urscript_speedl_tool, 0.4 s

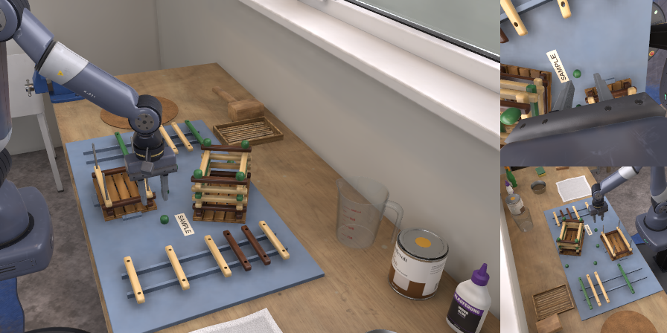R -217 690 958, 0 100 1, -91 0 -41, 40. Base. Camera 794, 1 53 85, 100 -2 0

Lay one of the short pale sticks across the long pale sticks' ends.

speedl(in_tool([0.236, 0.004, -0.005, 0.00, 0.00, 0.00]), a=5)
rq_move(163)
set_base([0.000, 0.000, 0.000])
